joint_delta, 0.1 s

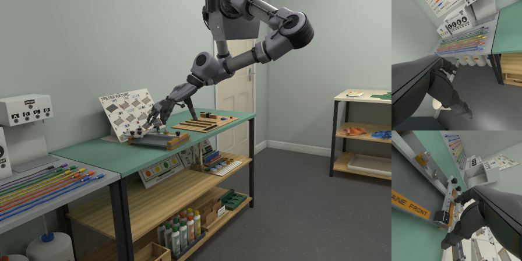R joints -23 20 97 35 -24 -57, 377 -383 102, 38 -30 -87, 76 64 11, 96, tips 15 -11 123, 26 105 125, 5 106 125, -11 40 66, -27 38 59. L joints -47 61 130 7 -43 56, 321 390 278, 0 0 -100, -100 0 0, 96, tips 15 12 123, 26 -105 124, 5 -106 125, -16 -106 122, -40 -102 103. Torso joints 783. Base. Camera 446 1540 541, -15 -95 -26, -98 17 -4

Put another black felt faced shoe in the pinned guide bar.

R451500511259533818486t500513501i499489501m500491500r500500499l500500500 L501499500501499498500 B500500500
